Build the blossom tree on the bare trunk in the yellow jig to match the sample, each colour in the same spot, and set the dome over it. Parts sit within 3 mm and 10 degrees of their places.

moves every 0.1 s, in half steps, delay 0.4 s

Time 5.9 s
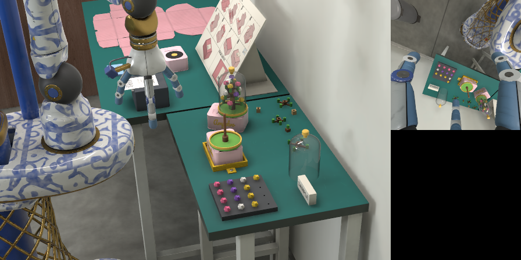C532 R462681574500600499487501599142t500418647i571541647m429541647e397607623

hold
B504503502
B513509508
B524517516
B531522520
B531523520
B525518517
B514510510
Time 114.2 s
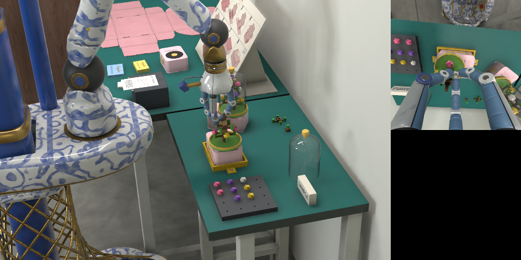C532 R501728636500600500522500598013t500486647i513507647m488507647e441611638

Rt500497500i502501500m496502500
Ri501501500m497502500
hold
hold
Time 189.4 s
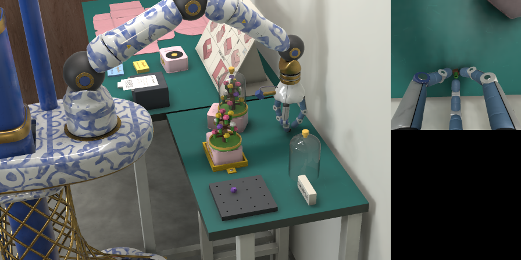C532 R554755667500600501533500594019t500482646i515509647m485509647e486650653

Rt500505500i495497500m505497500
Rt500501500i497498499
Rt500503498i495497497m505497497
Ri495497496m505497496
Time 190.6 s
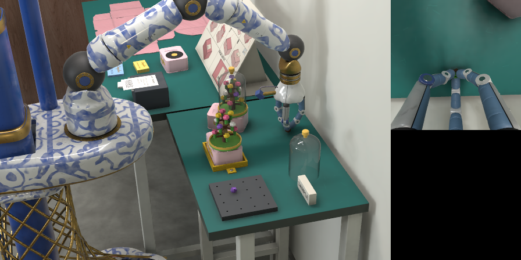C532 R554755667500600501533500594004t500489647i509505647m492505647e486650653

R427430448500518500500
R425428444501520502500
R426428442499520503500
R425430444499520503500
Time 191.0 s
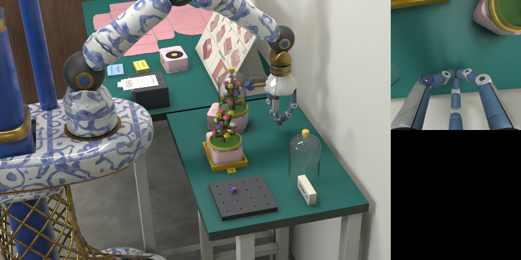C532 R545744660501600500542500591004t500489647i509505647m492505647e479639651

R426432446499520503500
R426432446499520503500
R428434445499520503500
R432452450499520503500
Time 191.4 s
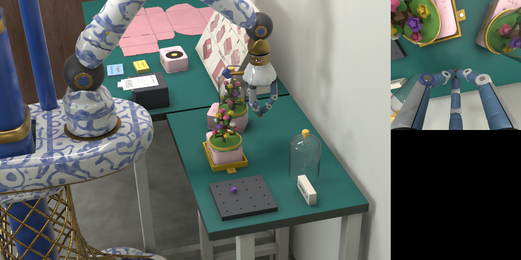C532 R529729649501600500554499584004t500489647i509505647m492505647e463623646

R442474457500516504500
R459496469500512504500
R475510481499508503500
R489510492i496498498m504497498
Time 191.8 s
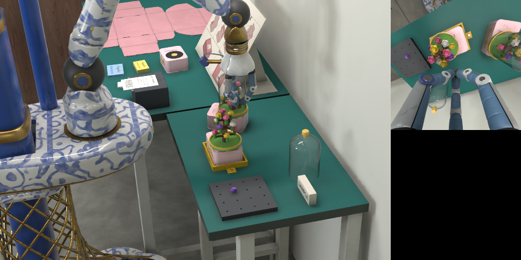C532 R514716638502600500566499575004t500489647i509505647m492505647e445613642

R496506495
hold
hold
hold
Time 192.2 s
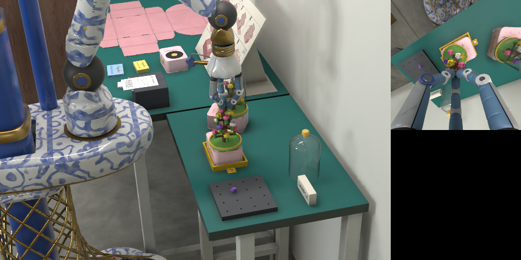C532 R506715633500600500571500570004t500489647i509505647m492505647e437610640

R500502500
R500506500
R498510501
R499512503
R501510502500498500500
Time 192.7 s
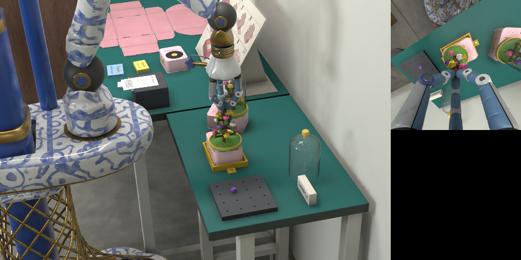C532 R506716632500600500571500570004t500489647i509505647m491504647e438610640

R500506500
hold
hold
hold
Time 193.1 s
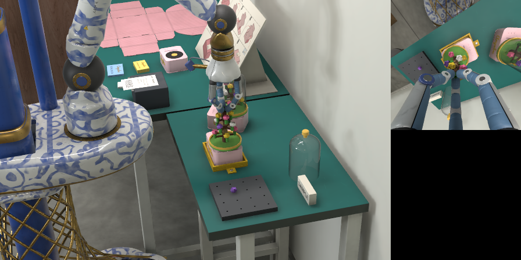C532 R506718633500600500571500570004t500489647i509505647m491504647e438610640

Ri498499499m503498499
Rt500501500i499500500m501500500
Rt500499500i501500500m499500500
Rt500498500i501501500m499501500
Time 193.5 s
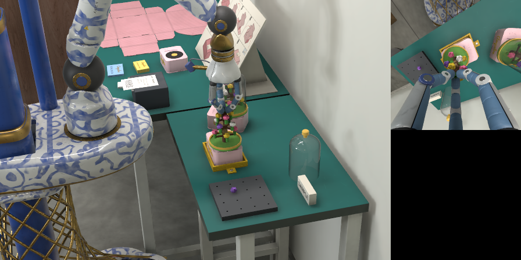C532 R506719633500600500571500571004t500489647i509505647m491504647e439610640

Rt500497500i502501500m498501500
Rt500497500i502501500m497501500
Rt500496500i505503500m495503500
hold
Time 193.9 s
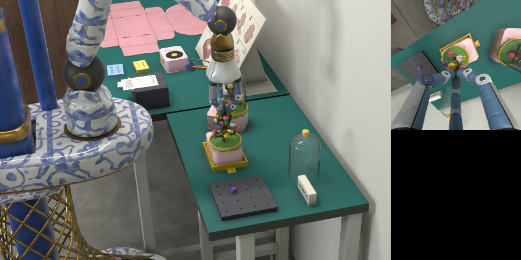C532 R506719633500600500571500571006t500488647i510505647m491505647e439610640

Ri503502500
Rt500499500
hold
Rm500500499
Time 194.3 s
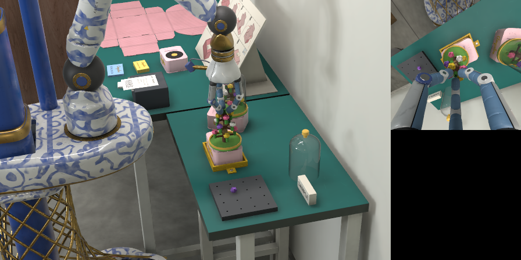C532 R506719633500600500571500571013t500485647i513507647m487507647e439610640

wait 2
R501484497t500497500i502502500m498502500
R502472490
R503476474t500498500i502501500
R505494454
R507518430502498499500m499500500
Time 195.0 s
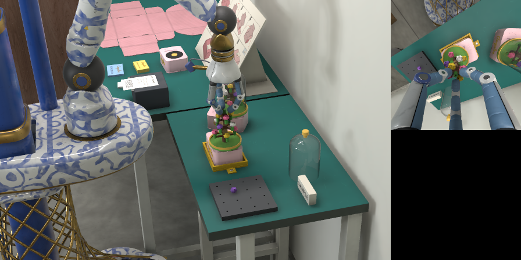C532 R506717633500600500571500571018t500483647i515508647m485508646e438610640

R508540414
R509558407500496500500
R509570410
R508576413497498499500
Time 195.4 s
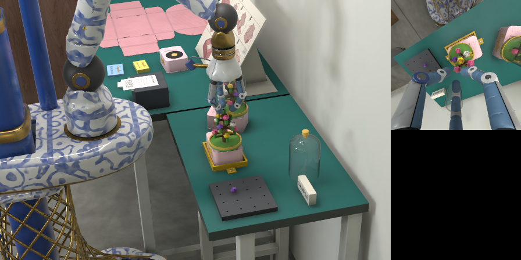C532 R506715626500600500571500571022t500481647i517510647m484510647e438610639

R507576417
R507570421499498498500
R506564433499498498500
R503552454
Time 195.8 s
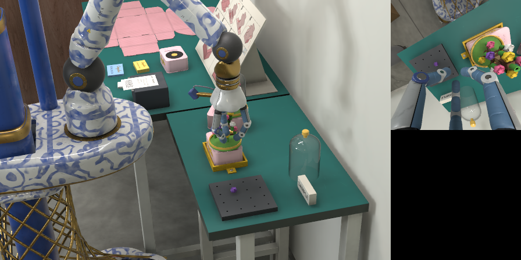C532 R508730605499600501569500572023t500481647i517509647m483510647e451616631

R502536477
R501520493
R501508497
R500502500e503500507
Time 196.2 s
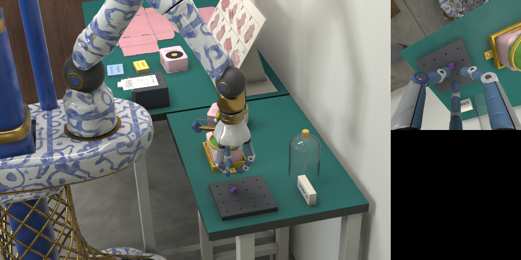C532 R509743591499600501568500573023t500481647i517509647m483510647e461624622

hold
hold
hold
R500512500
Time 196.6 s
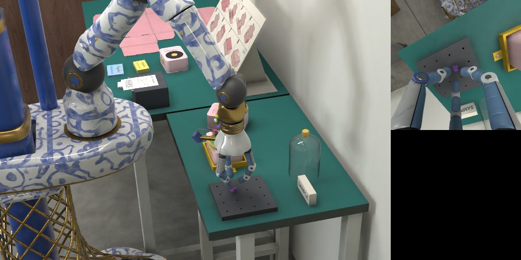C532 R509746589500600500568500573023t500481647i517510647m483510647e462625620

R500526500
R500534500
R500532500
R500522500
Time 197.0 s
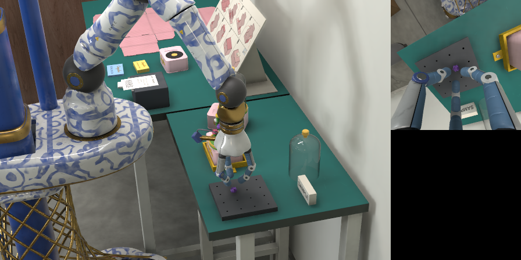C532 R509747590500600500568500573023t500481647i517510647m483510647e463625621

R500512500
R500504500
hold
R500500500t500503500i497498500m502499500
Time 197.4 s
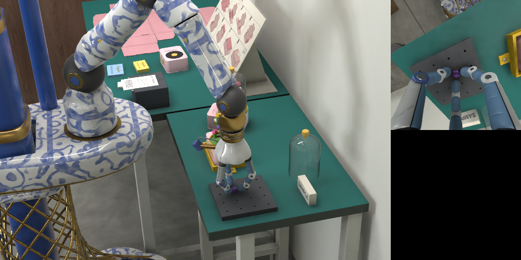C532 R509753590500600500568500573023t500481647i517510647m483510647e466628620

Rt500505500i495497500m504498500
Rt500505500
Rt500505500i495497500m504497500
Rt500505500i494497500m505497500
Rt500502499i497498498m503499499
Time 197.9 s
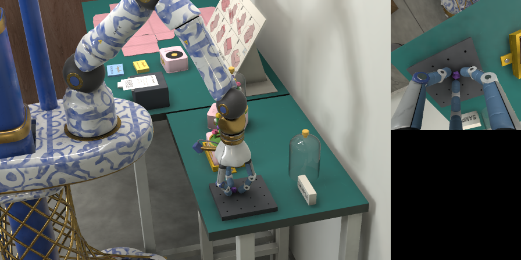C532 R509754590500600500568500573021t500482647i516509647m484509647e466629619

Rt500503498i495497496m505497497
Ri495497496
hold
Ri495498498m504498498
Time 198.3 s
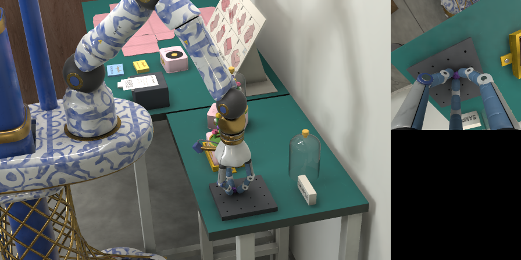C532 R509754590500600500568500573013t500486648i512507648m487508648e466629619

hold
R500496500
R501480502
R499460507
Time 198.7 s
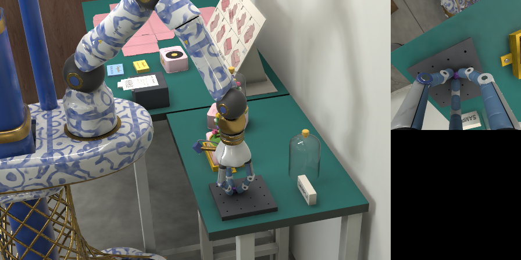C532 R509754590500600500568500573012t500486647i512506647m487507647e466629619

R498442525
R494432545
R494426562
R493420574
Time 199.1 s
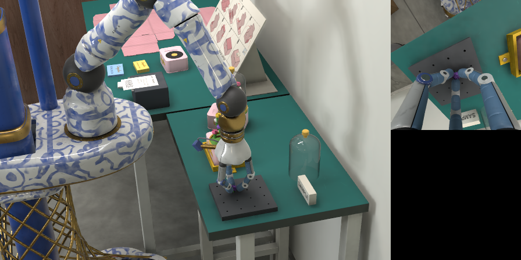C532 R509751590500600500568500573012t500486647i512507647m487507647e466628620

R491418579
R491418579
R492420581
R493424583
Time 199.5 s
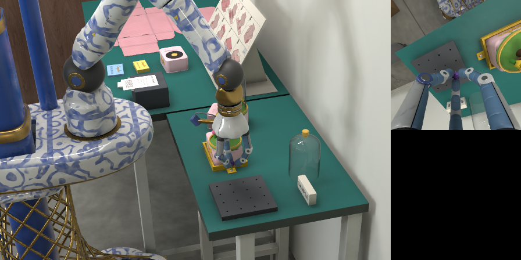C532 R508737600500600500568500573012t500486647i512507647m487507647e457620627

R492436581501498502500
R493452574
R496474557
R497494537
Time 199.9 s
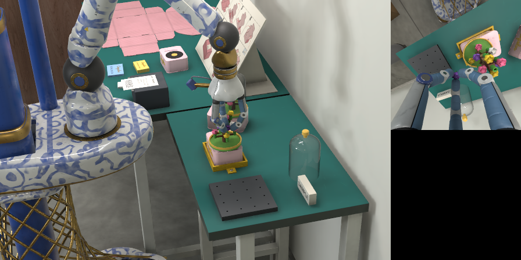C532 R507720617501600500568500573012t500486647i512507647m487507647e444612636

R498502519
R500500509
hold
hold
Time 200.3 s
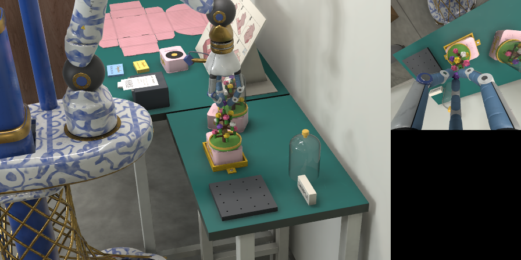C532 R506711631500600500568500574012t500486647i512507647m487507647e435609639

hold
R500502500
R500508500
R500512500i496497498m505499498
R500512500
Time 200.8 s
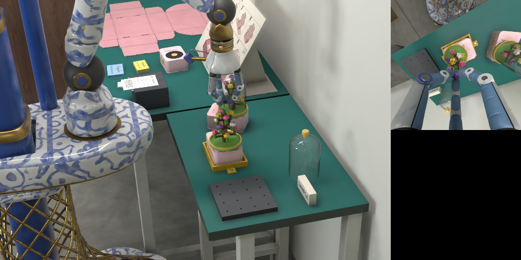C532 R506712632500600500568500574012t500486647i512507647m487507647e435609640

R500510500
R500510500
R500512500
R500510500t500502499i497499498m503498498
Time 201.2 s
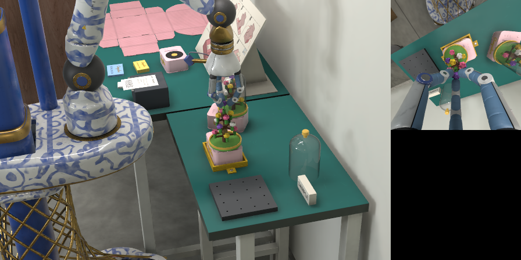C532 R506713632500600500568500574012t500486647i512507647m487508647e436609640

R499506498t500501500i499500500m501500500
Rt500499500i501500500m499500500
R500500500t500498500i501500500m499501500
Rt500498500i502501500m498501500
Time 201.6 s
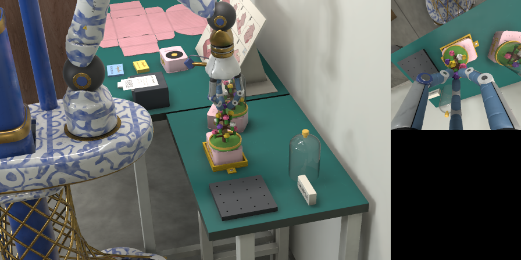C532 R506716633500600500568500574012t500486647i512506647m487508647e437610640

Rt500497500i502501500m498502500
Rt500496500i503502500m497502500
Ri503502500m498501500
hold
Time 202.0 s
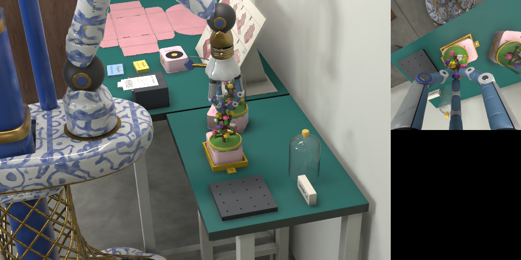C532 R506716632500600500568500574015t500485647i514507647m486508647e438610640

hold
hold
hold
R504486498t500497500i502502500m497501500
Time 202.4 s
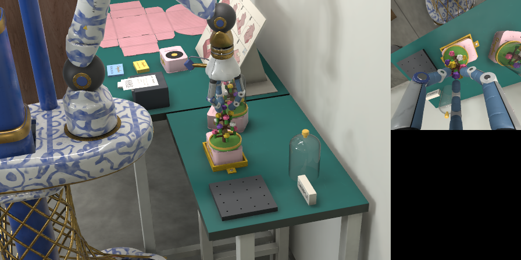C532 R506716632500600500568500574022t500481647i516509647m483510647e438610640

R509472496t500492500i507505500m493504500
R522472490t500487500i511507500m488507500
R537484485t500483500i515509500m485508500
R549494482t500482500i516509500m484509500
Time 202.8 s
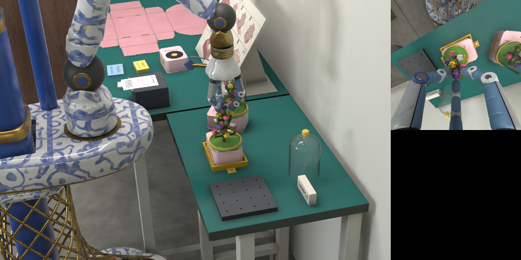C532 R506715632500600500568500574024t500480647i518509647m483510647e437610640

R554498479t500482500i517510500m483509500
R556500478t500482500i517510500m483510500
R556500478t500486500i514508500m486508500
R558500477i508505499
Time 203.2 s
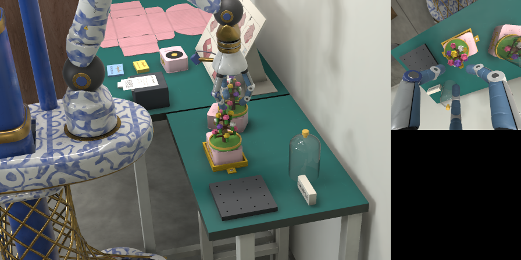C532 R511711630500600500568500574052t500465647i529517647m471517647e439610640

R556500478i504502499
R556502478
R556502478
R555504476
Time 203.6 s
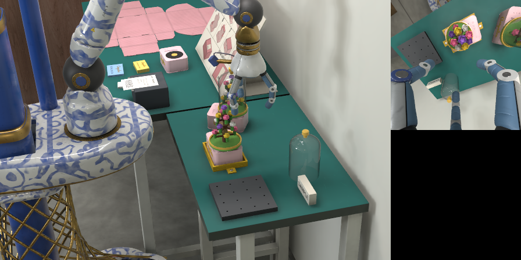C532 R523711625499600500568500574094t500445647i548527647m453527647e449614638

R556508478
R556510478
R556514478
R554516479
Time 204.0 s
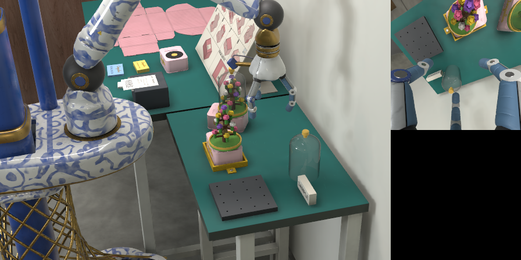C532 R535711620499600500568500574098t500443647i550528647m450528647e459620636

R552518480
R550522479
R544526481
R532526487
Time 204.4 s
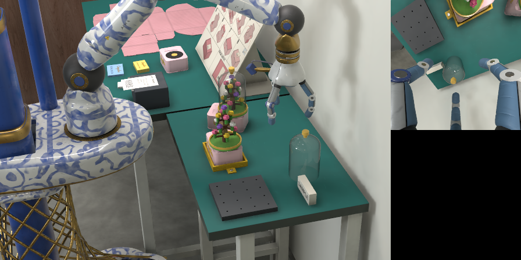C532 R546714615499600500568500573098t500443647i550529647m450529647e470628634

R517524494
R507516497
hold
hold
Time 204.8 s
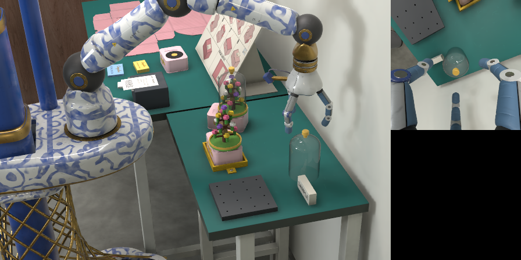C532 R557719611499600500568500573098t500443647i550529647m450529647e480640630

R500500500
hold
hold
R498508501
R498518501
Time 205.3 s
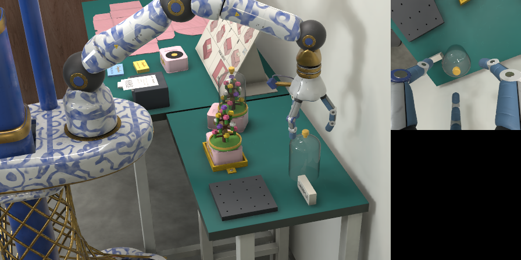C532 R558722611500600500568500573098t500443647i550529647m450529647e481642630

R499534503
R501544502t500502500i498499500m502499500
R500548500t500504500i496498500m503498500
R497550499t500505500i494497500m505497500
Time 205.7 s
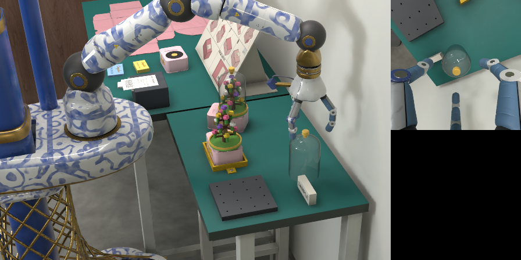C532 R558722611500600500568500573098t500443647i550529647m450529647e481642630

R500542500t500503500i497498500m503499500
R500532500t500501500i497498500m503499500
R500520500t500503500i495497500m505497500
R500510500t500501500i499500500m502499500
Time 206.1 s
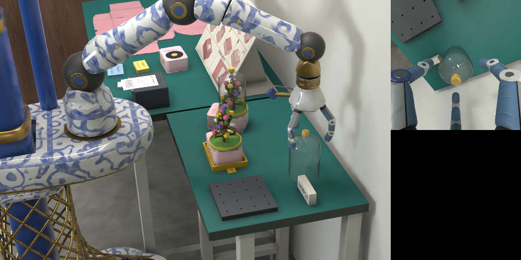C532 R558732611500600500568500573094t500445647i548527647m452527647e483645630

Rt500502500i496498500m504498500
Ri501501500m499501500
Rt500502500i498499500m502499500
Rt500505500i496497500m504497500
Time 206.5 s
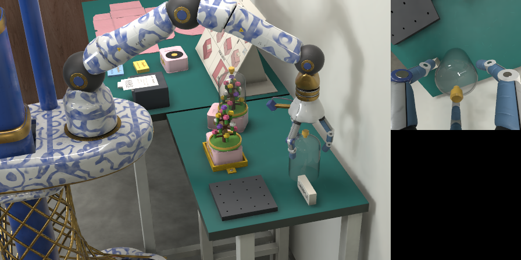C532 R558738611500600500568500573087t500448647i544525647m455526647e484647629

Ri496497500
Rt500505500i499500500m500500499
Rt500502499i497499499m503498499
Rt500504499i493496499m507496499
hold
Rt500505499
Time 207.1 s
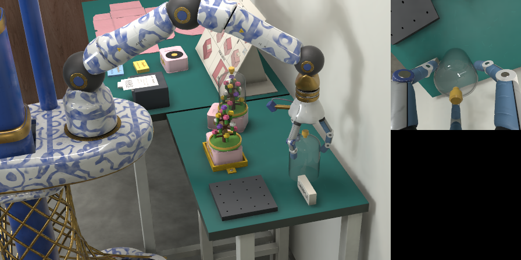C532 R558738611500600500568500573079t500452647i541523647m459524647e484647629

hold
hold
R498480501t500505500
R496458502
R485442505e480468514
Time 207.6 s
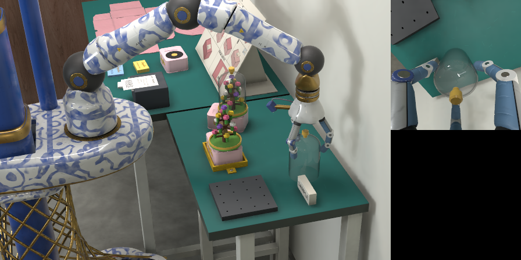C532 R558738611500600500568500573078t500453646i541523646m459524647e484647629

R470438512
R448432522
R430426526
R421424528
